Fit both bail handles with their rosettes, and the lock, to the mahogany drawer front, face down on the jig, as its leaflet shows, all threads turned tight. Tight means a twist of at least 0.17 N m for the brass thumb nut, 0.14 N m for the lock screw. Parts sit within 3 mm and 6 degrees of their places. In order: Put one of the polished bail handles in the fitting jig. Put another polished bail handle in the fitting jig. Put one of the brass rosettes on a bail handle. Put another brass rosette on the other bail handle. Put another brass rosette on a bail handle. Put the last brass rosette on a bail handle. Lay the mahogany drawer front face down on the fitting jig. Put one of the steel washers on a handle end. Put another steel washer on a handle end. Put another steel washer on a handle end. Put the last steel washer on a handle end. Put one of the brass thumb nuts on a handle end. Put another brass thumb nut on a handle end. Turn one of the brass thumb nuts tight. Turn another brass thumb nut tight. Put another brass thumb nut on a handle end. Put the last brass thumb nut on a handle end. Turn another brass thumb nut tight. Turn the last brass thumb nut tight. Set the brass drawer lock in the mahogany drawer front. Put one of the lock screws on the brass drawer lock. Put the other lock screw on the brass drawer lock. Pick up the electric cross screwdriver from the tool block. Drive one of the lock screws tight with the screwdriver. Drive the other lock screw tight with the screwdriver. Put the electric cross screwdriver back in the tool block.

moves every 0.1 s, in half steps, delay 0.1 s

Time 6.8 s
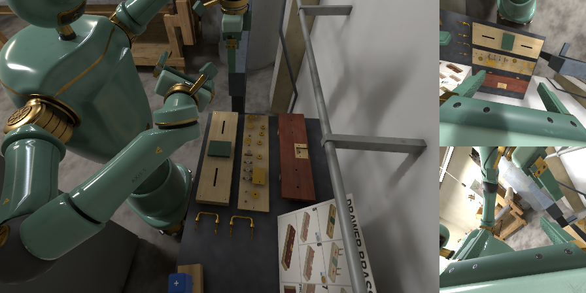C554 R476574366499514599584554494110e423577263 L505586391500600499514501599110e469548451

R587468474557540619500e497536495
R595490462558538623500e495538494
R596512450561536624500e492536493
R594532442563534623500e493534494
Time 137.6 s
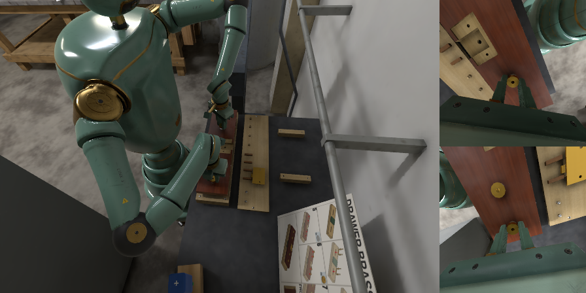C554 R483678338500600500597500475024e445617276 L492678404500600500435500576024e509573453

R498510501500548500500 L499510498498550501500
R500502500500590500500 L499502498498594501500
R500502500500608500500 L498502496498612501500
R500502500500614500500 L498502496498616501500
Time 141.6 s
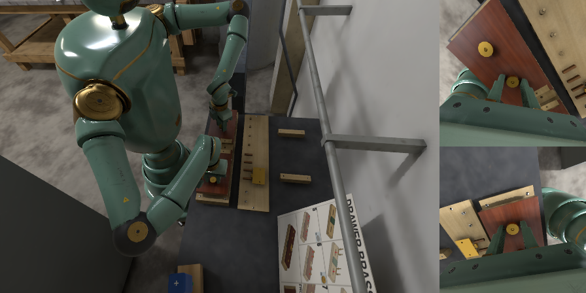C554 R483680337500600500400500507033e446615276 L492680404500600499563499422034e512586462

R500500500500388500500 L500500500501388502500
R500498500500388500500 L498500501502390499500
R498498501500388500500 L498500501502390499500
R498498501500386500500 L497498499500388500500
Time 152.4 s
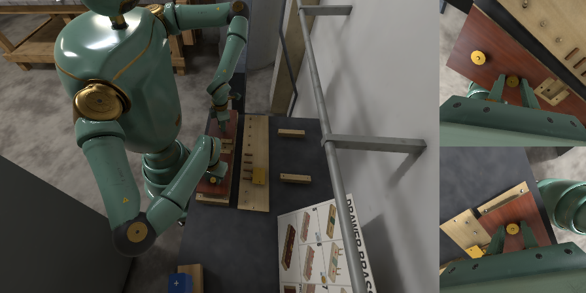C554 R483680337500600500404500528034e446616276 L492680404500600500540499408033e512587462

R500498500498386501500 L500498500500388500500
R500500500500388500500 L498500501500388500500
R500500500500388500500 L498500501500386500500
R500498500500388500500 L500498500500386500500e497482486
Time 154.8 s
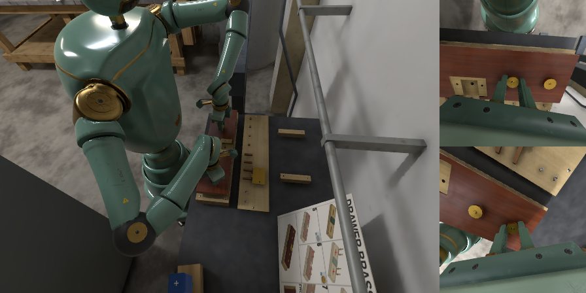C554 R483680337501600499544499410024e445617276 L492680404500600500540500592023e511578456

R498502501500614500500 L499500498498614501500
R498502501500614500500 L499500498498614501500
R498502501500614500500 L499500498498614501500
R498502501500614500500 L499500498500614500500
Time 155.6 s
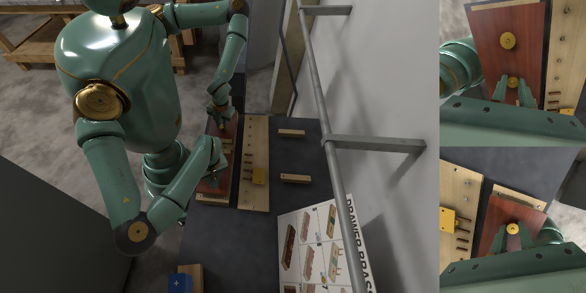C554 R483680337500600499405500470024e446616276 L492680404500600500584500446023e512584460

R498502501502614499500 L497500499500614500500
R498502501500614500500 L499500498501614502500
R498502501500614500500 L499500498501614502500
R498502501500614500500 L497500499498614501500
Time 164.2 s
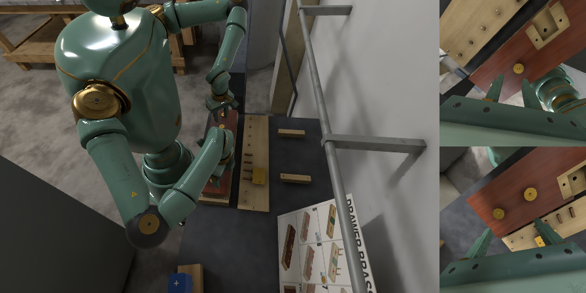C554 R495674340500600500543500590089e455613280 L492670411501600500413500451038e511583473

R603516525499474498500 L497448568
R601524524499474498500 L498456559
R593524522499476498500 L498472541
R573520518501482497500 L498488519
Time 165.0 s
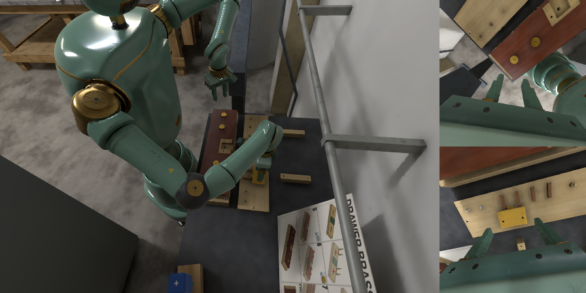C554 R530680348499600501515500599089e475619302 L492657428500600500413500451038e504573493

R499500498499500498500
hold
R498500501
hold
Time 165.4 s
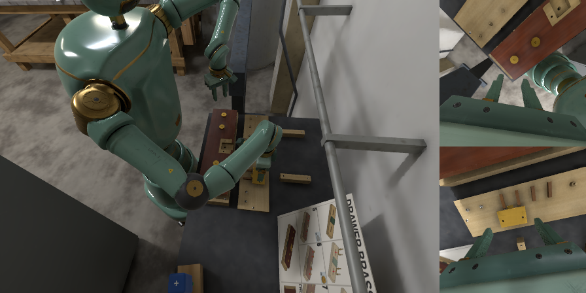C554 R530680348500600500515500599089e474620301 L492657428500600500413500451038e504573493

hold
R499520498
R499542498500502500500
R498552501
R500550500500502500500
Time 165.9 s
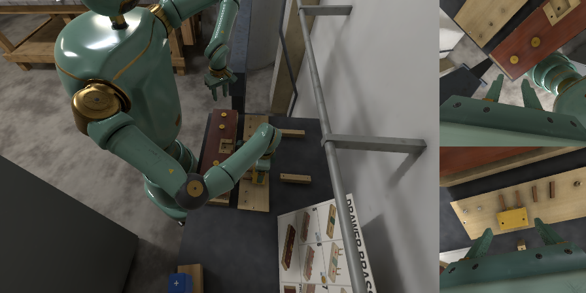C554 R529683348500600500515500599089e474622302 L492657428500600500413500451038e504573493

R499540498
R498524501
R498510501
R500502500
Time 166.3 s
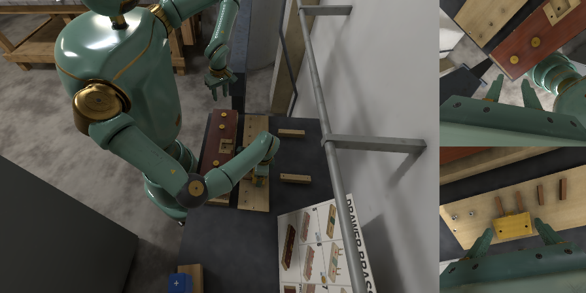C554 R530693348500600500516500599089e473626305 L492657428500600500413500451038e504573493

hold
hold
R498498501500500500476
hold
hold
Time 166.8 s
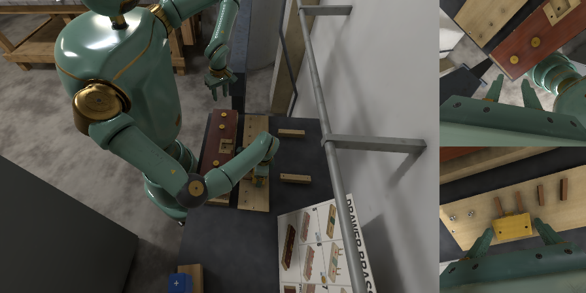C554 R529694348500600500516500599087e473626305 L492657428500600500413500451038e504573493

hold
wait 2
R500474500500494500500
R500448500500484500500
R498442501500456500500
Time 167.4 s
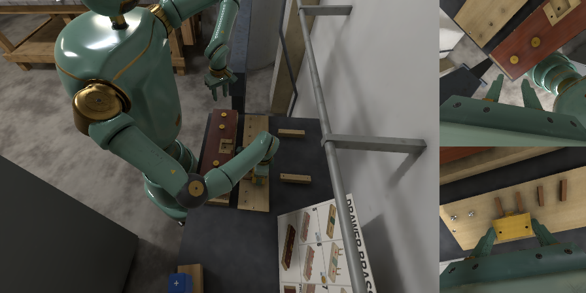C554 R529692348500600500514500599075e473626304 L492657428500600500413500451038e504573493

R495450504500428500500
R494454510500416500500
R491458518500414500500
R484466526500412500500
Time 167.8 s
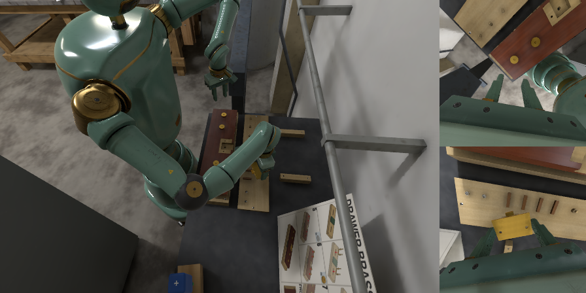C554 R529681349501600500467500595075e474621302 L492657428500600500413500451038e504573493

R477476536500412500500
R476484538498412501500
R475492541498414501500e504514518
R475496541500414500500
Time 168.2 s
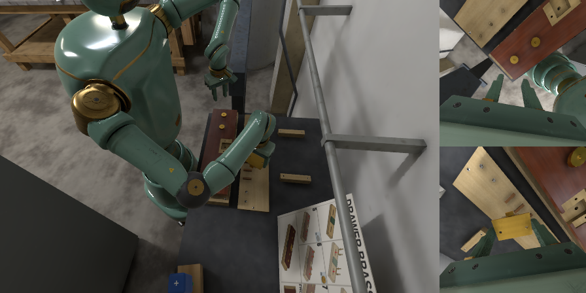C554 R525675356500600500416500554075e475620303 L492657428500600500413500451038e504573493

R475496539500414500500
R475494541500414500500
R474496542500414500500
R473498540500412500500
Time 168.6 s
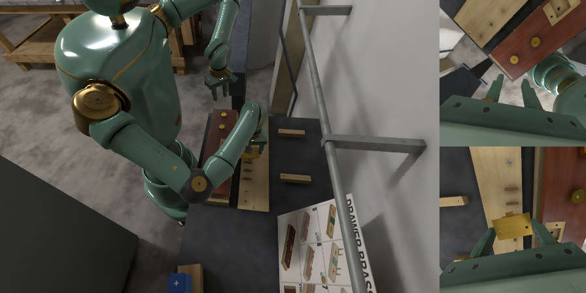C554 R519675365500600500400500490075e476623307 L492657428500600500413500451038e504573493

R470498539500412500500e502520521
R467498534500414500500e498520519
R464496531500414500500e498516514
R459498525500414500500e495516509
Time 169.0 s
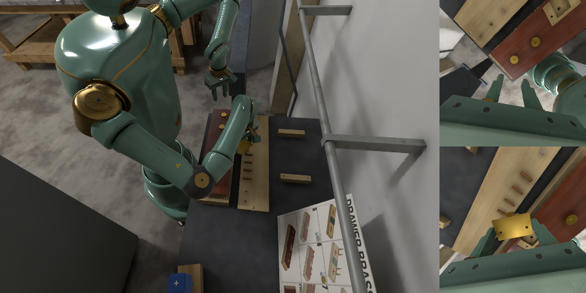C554 R513675374500600500428500430075e477627311 L492657428500600500413500451038e504573493

R456500519500418500500e492518506
R458502514500438500500
R462502509500464500500
R475500503499484503500
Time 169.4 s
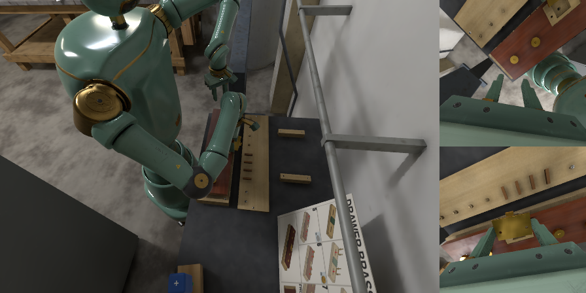C554 R504675378501600500479500402075e475630312 L492657428500600500413500451038e504573493

hold
R498498501500500500500
hold
hold
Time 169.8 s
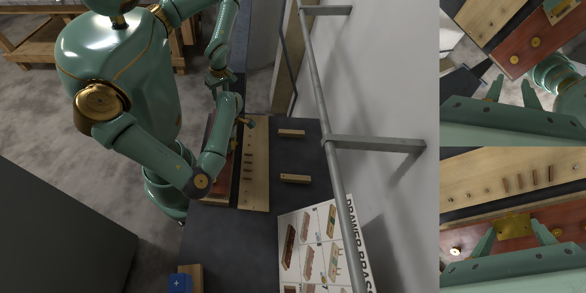C554 R501675379500600500486500401075e475631312 L492657428500600500413500451038e504573493

hold
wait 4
R479512503
R462526505
R472524502
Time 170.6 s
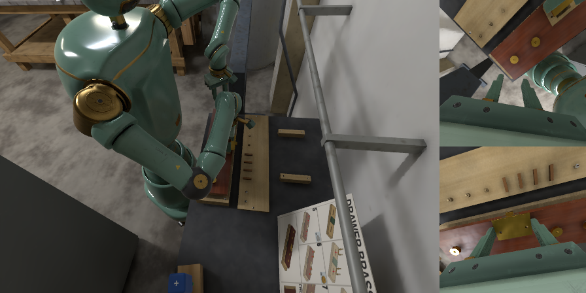C554 R501675379500600500486500401075e474631312 L492657428500600500413500451038e504573493

R489516501
R500512500
R500512500
hold
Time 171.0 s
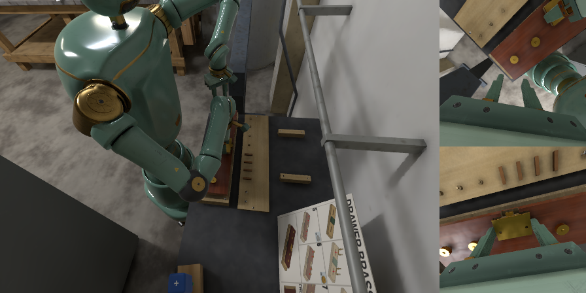C554 R496680379500600500486500401075e472634312 L492657428500600500413500451038e504573493

R498502501501500497511
hold
R500500500500500500500
R500500500
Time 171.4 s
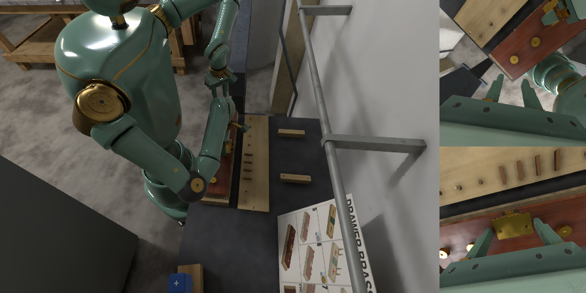C554 R496682379501600500486500401086e471636312 L492657428500600500413500451038e504573493

R500498500
R500492500
R499488498
R497490499
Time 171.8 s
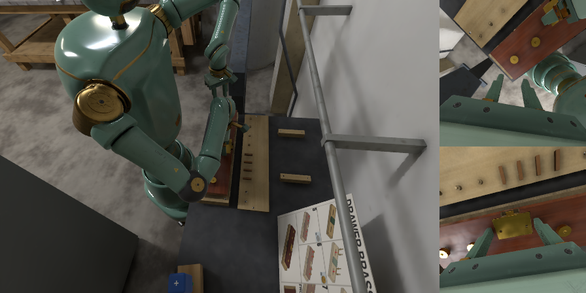C554 R496682379501600500486500401086e471635312 L492657428500600500413500451038e504573493

R498496501
hold
R500500500500500500460
R500500500500500500460
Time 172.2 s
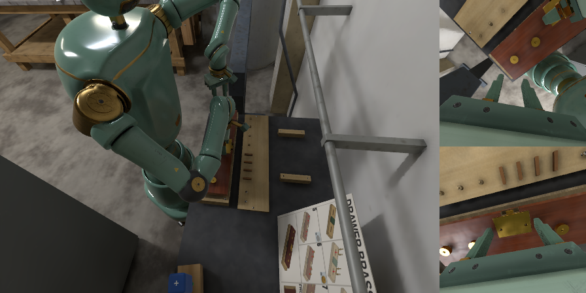C554 R496680379501600500486500401086e472634312 L492657428500600500413500451038e504573493

R500500500500500500460
R498500501500500500475
hold
hold
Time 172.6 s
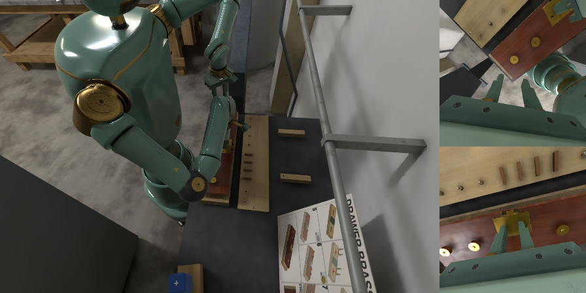C554 R496680379501600500486500401023e472634312 L492657428500600500413500451038e504573493

hold
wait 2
R500506500
R500514500
hold
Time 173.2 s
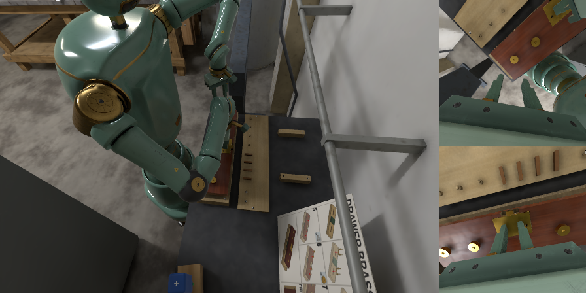C554 R496681379501600500486500401022e471635312 L492657428500600500413500451038e504573493

hold
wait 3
R505478487
R511456468
R523458442e492472457
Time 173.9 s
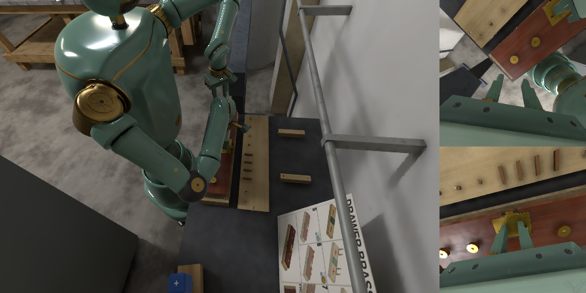C554 R496680378501600500486500401022e471634311 L492657428500600500413500451038e504573493

R532476420e476482445
R536494409e466490443
R537506406e460496450
R538516408498500501500e460502459
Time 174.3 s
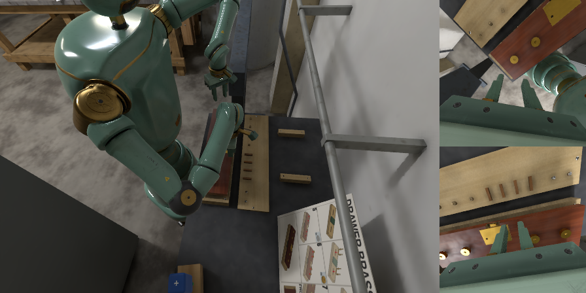C554 R502674365501600500486501401022e467629300 L492657428500600500413500451038e504573493

R537526411
R534530414
R531530418500500500500
R525526432
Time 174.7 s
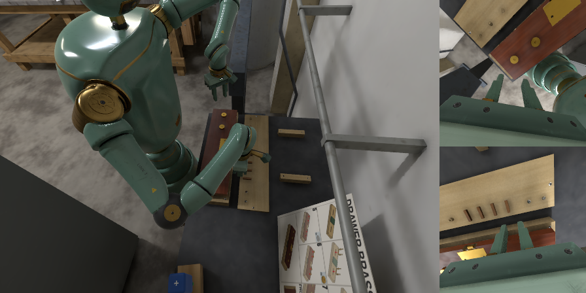C554 R511679343500600500486500401022e459630292 L492657428500600500413500451038e504573493

R518518451
R510510475
hold
hold
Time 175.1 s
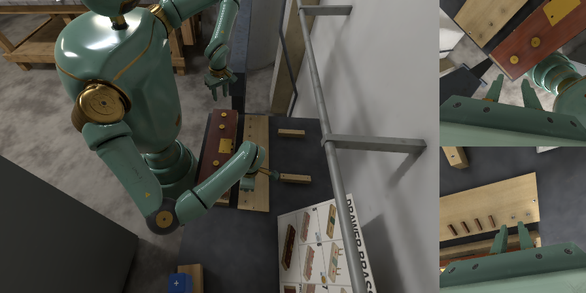C554 R515684331500600500486500401022e455631290 L492657428500600500413500451038e504573493

hold
hold
R500528500
R502556499
R500558500
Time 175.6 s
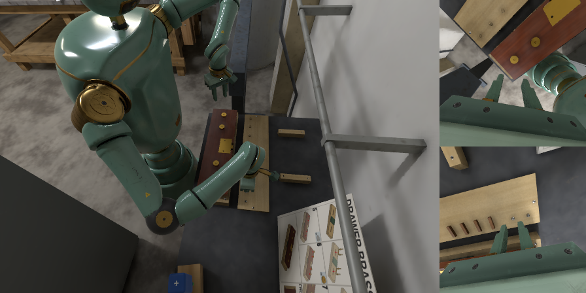C554 R515686331500600500486500401022e455632290 L492657428500600500413500451038e504573493

R500542500
R500522500
hold
hold
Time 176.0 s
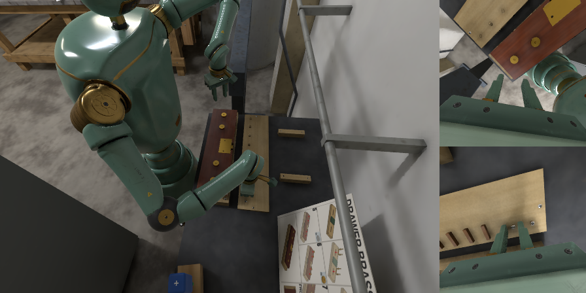C554 R515696331500600500486500401022e454636293 L492657428500600500413500451038e504573493

hold
R498500501500500500478
hold
hold
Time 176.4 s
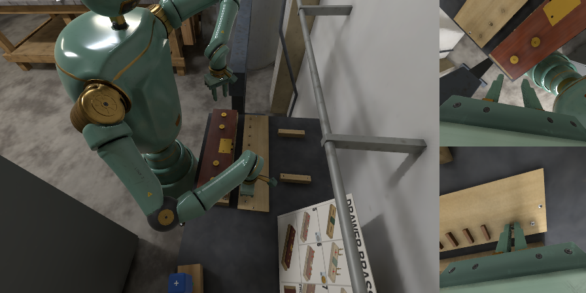C554 R515696331500600500486500401008e454636293 L492657428500600500413500451038e504573493

hold
R500498500
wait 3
R500488500
R498474501
R498458501500506500500
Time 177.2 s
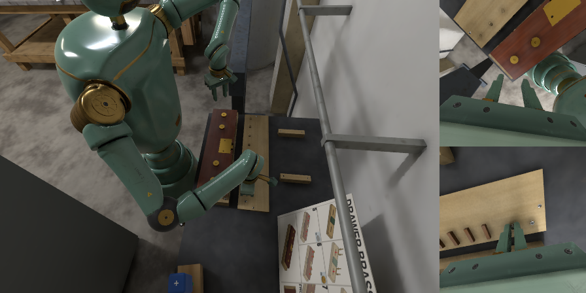C554 R515695331500600500486500401008e454636293 L492657428500600500413500451038e504573493

R498446505500516500500
R493440517500548500500
R487442533500580500500
R482456549501594502500
